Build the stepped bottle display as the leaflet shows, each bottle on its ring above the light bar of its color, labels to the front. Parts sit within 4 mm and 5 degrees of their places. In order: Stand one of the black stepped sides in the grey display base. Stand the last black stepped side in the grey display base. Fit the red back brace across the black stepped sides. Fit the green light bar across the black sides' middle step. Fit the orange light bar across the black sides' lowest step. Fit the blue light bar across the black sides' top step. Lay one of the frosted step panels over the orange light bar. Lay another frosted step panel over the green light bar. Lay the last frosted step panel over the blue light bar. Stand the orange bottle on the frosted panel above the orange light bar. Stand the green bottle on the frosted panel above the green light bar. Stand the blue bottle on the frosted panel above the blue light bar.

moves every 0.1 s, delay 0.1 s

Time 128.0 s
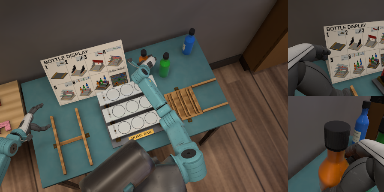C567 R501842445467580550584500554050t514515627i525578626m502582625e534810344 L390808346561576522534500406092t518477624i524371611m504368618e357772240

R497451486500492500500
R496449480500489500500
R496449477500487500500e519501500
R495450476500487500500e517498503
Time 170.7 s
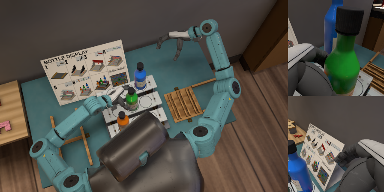C567 R528786424458574448423500564084t515497625i521596625m504597625e591780374 L486823378570571489484500401064t517491625i522411627m504413626e395800310

Lt502475499i502515500m500514498
Lt501477497i501515499m500514497
Lt500477497i501515499m501514497
Lt499476497i501515499m501514497
L500500500t497476497i500515498m501514497
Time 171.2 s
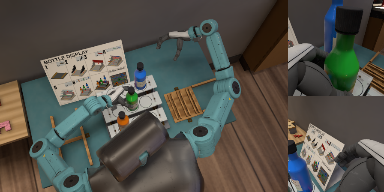C567 R528786424458574448423500564084t515497625i521596625m504597625e591780374 L486823378570571489484500401051t518484626i524419627m503418625e395800310

Lt496476496
Lt495475496
Lt497474496
hold
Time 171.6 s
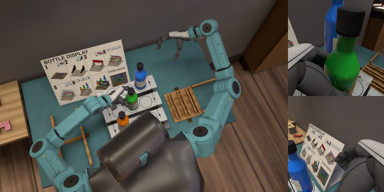C567 R528786424458574448423500564084t515497625i521596625m504597625e591780374 L486822378570571488484500401050t515485627i526421627m504419625e395800310

hold
L500500499499498501500
L500497499498495501500
L500494500498493501500
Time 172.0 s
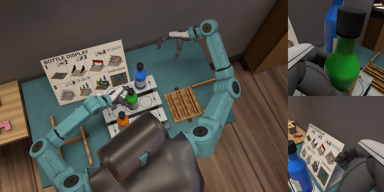C567 R528786424458574448423500564084t515497625i521596625m504597625e591780374 L486822378570571489485499401050t514485627i526421627m504419625e395800310

L500491500498491501500
L500489500498492501500
L500491500498494501500
L499493500
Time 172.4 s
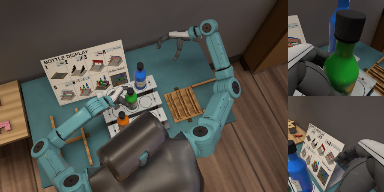C567 R528786424458574448423500564084t515497625i521596625m504597625e591780374 L486820378569572494496495400050t511485626i526422627m504418625e397801310

L499495500500499500500
L499497500
hold
hold
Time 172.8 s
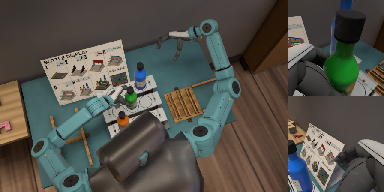C567 R528786424458574448423500564084t515497625i521596625m504597625e591780374 L486818378569572495499494400050t510485626i526422627m504418625e397801311

L500499500499499500500
L501499500
L501498500499498500500
L501498499498498500500
L501498499498498499500
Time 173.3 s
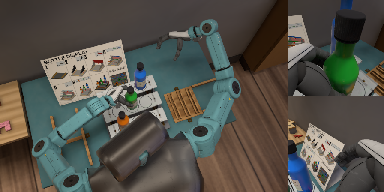C567 R528786424458574448423500564084t515497625i521596625m504597625e591780374 L486819378569572496501493400050t510485626i526422627m504418625e397801311

L501499500498498499500
L500501500
L500503500
L499505499
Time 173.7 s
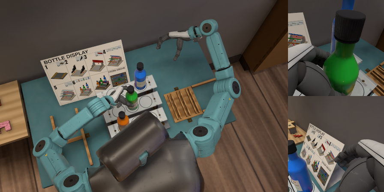C567 R528786424458574448423500564084t515497625i521596625m504597625e591780374 L486819378570571495504490401050t510485626i526422627m504418625e398802311

L499505499
L499504500
L500504500
hold
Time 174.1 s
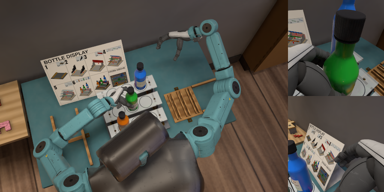C567 R528786424458574448423500564084t515497625i521596625m504597625e591780374 L486822378570571496504490401050t510485626i526422627m504418625e398803310

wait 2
L500501500t501487499i499506499m500507499
Lt499500500i499500500m500501500
Lt500501500i500499500m500499500
Lt500501501i500498500m500498500
Lt500501501i501498500m500498500
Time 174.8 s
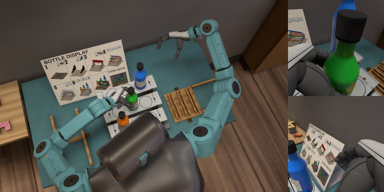C567 R528786424458574448423500564084t515497625i521596625m504597625e591780374 L487822378570571496504490401055t510488627i526421627m504416625e398803310

L499500500t500502501i501497500m500497500
L495495500t502514498i499491499m500489500
L490490500t504521496i497488499m500488500
L484484500t504519496i496486499
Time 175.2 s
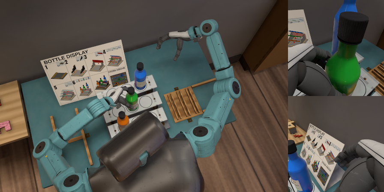C567 R528786424458574448423500564084t515497625i521596625m504597625e591780374 L485821378570571495504490401068t511495627i526415626m504410626e398803310

L480479499t503511498i496491499
L477476499t501503500
L477473500t501499501
L478468501501500501500t500497501
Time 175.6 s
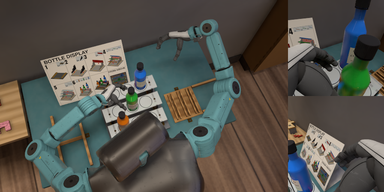C567 R528786424458574448423500564084t515497625i521596625m504597625e591780374 L476812378570571496504490401091t515510624i522404625m504403625e392798308

L479463501502500501500t500496501e484476501
L479459502502500501500t500495500e485473501
L479456502502500501500t500495500
L479455502503500501500
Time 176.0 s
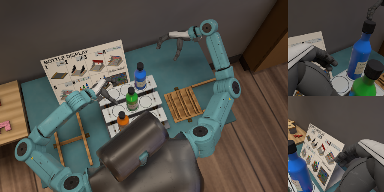C567 R528785424458574448423500564084t515497625i521596625m504597625e591780374 L467795378569572498504493400086t515504625i521403625m504403625e385788308

L478458502503500502500
R500500500 L478463503503500502500
L479469503503500501500
L483477502503500501500
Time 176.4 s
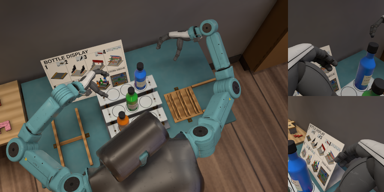C567 R528786424458574448423500564084t515497625i521596625m504597625e591780374 L458779379567574501504498400084t515502625i521403625m504403625e381778308

L488485501
L494493501
hold
hold
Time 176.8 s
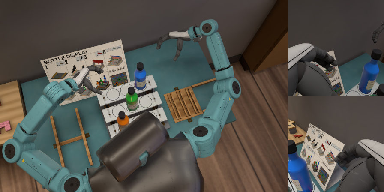C567 R528786424458574448423500564084t515497625i521596625m504597625e591780374 L454773380566575503504500400084t515502625i521403625m504403625e379775307

hold
L500500500
hold
hold
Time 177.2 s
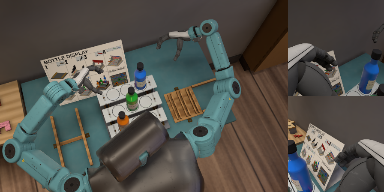C567 R528786424458574448423500564084t515497625i521596625m504597625e591780374 L454773380567575503504500400084t515502625i521403625m504403625e379775307

hold
hold
hold
hold
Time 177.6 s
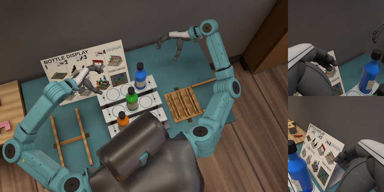C567 R528786424458574448423500564084t515497625i521596625m504597625e591780374 L454773380567575503504500400084t515502625i521403625m504403625e379775307

done
